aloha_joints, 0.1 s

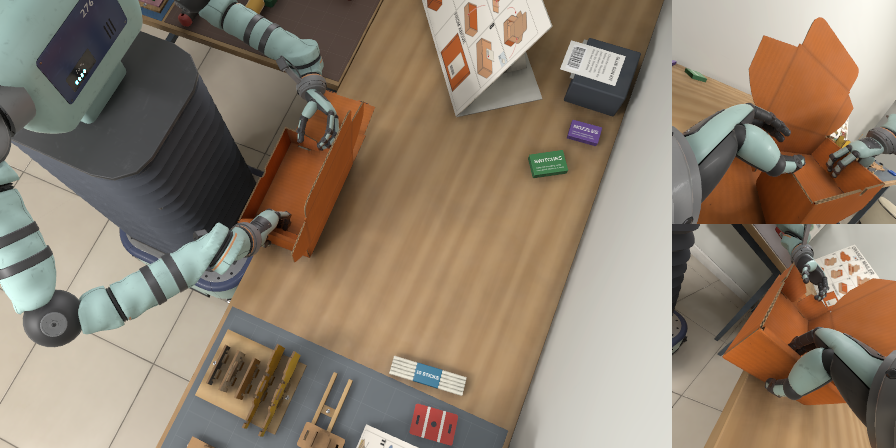R joints 43 46 -64 100 81 -47 -17, 414 -88 24, 8 2 -100, 18 98 3, 30, tips 13 20 104, 18 61 105, 3 65 105. L joints -3 15 -7 91 123 -51 -10, 407 116 73, 6 -98 -17, -99 -3 -15, 33, tips 15 -18 104, 18 -63 105, 4 -63 105. Torso joints 265. Base. Camera 808 -355 1212, -23 27 -94, 90 43 -9
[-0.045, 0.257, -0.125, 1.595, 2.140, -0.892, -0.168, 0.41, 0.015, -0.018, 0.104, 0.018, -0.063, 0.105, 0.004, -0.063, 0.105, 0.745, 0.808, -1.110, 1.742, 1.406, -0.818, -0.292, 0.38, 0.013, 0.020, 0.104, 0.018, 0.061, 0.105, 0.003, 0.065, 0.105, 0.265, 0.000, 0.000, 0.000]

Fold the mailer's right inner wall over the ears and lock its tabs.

[-0.042, 0.254, -0.124, 1.586, 2.146, -0.897, -0.173, 0.44, 0.012, -0.016, 0.104, 0.018, -0.063, 0.105, 0.004, -0.064, 0.104, 0.708, 0.818, -1.092, 1.790, 1.261, -0.793, -0.241, 0.20, 0.013, 0.029, 0.102, 0.017, 0.053, 0.104, 0.003, 0.060, 0.104, 0.265, 0.000, 0.000, 0.000]
